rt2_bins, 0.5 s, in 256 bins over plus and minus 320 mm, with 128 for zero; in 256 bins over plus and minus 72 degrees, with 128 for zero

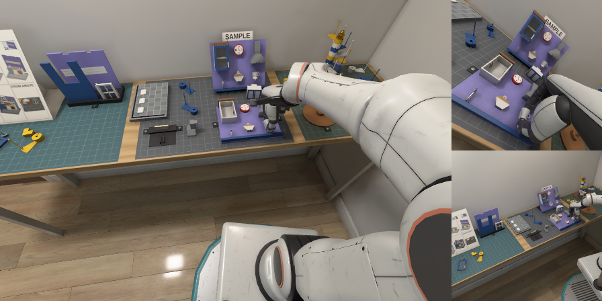R 519 52 30, -4 -4 -100, 98 18 -4, 11, tips 22 42 177, 22 83 177, 10 64 89, -15 61 79, -31 60 72. Base. Camera 11 162 581, 56 5 -83, 9 -100 0

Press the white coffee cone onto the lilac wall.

0 128 128 128 128 128 128 222 127 121 129 127 133 129 128 128 128 128 128 128 127 128 128 128 128 128
